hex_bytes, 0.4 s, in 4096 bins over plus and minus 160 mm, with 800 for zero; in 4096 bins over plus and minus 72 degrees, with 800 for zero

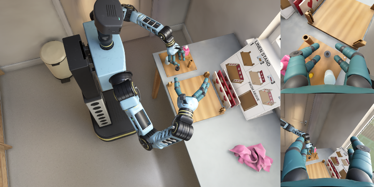R 235 938 418, 26 7 96, 89 -41 -21, 112, tips 19 -66 131, 19 66 131, -19 66 131, -19 -66 131. L 272 1368 763, 48 76 -44, -68 0 -73, 38, tips 19 27 131, 19 -27 131, -19 -27 131, -19 27 131. Base. Camera 1475, 1 93 36, 100 -1 0

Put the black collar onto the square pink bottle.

8008008008008008000008008008008008008008008008008008008007A17FE8AE7F57FE803A8E800800800800800800800800800800800800800800800
